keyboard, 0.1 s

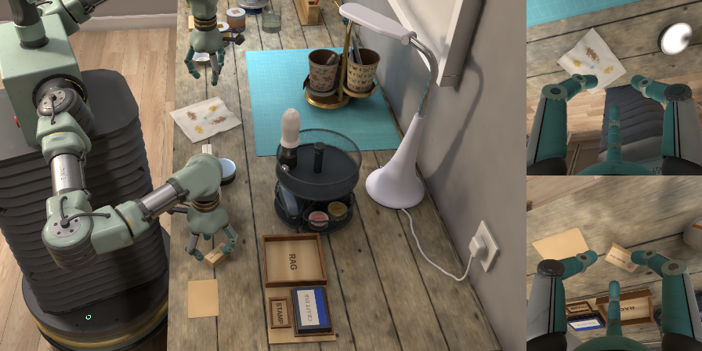R -122 996 797, 0 100 0, 66 -1 75, 54, tips 0 -35 147, 30 18 147, -30 17 147. L -150 839 1289, 0 100 0, 42 0 -91, 53, tips 0 35 147, 30 -17 147, -30 -17 147. Base. Camera 1065, 0 69 72, 100 0 0

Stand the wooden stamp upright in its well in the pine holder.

R> a1 f8 w1 e1
